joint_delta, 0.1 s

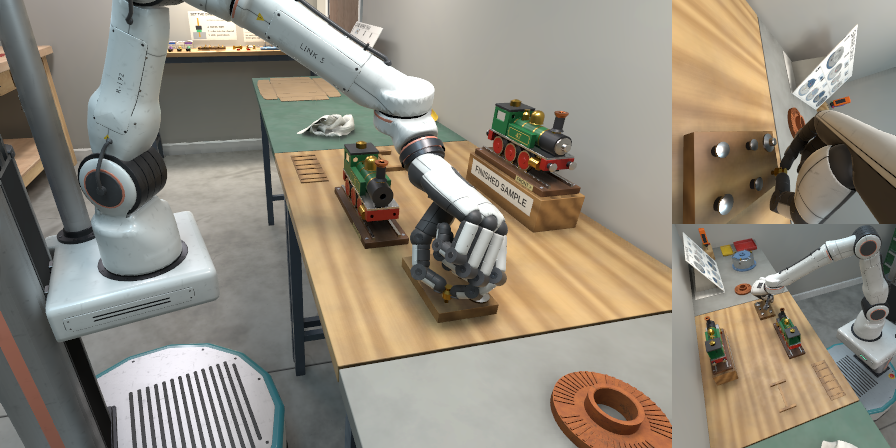R joints 35 14 107 -77 56 43, 438 -471 883, -42 -29 -86, 46 -88 7, 0, tips 25 51 155, 26 79 157, 9 62 97, -14 57 87, -30 57 78. Torso joints 367. Base. Camera 89 -829 1260, 39 79 -48, 90 -44 1

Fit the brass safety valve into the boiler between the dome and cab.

R496487500509506481500t501504499i501496498m500501496r500501498l500501497 B500500500
